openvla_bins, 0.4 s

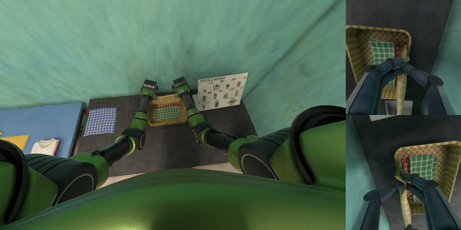R 37 -166 968, 0 43 90, 10 90 -43, 0, tips 0 -8 143, 12 4 145, -12 4 145. L -151 -149 961, 0 43 90, -10 -90 43, 0, tips 0 7 142, 12 -7 144, -12 -5 144. Base. Camera 962, 0 -43 -90

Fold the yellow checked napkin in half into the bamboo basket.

128 129 128 128 128 128 0 128 128 128 128 128 128 128 128 128 128 129 129 128 128 128 0 128 128 128 128 128 128 128 128 128 128 128 128
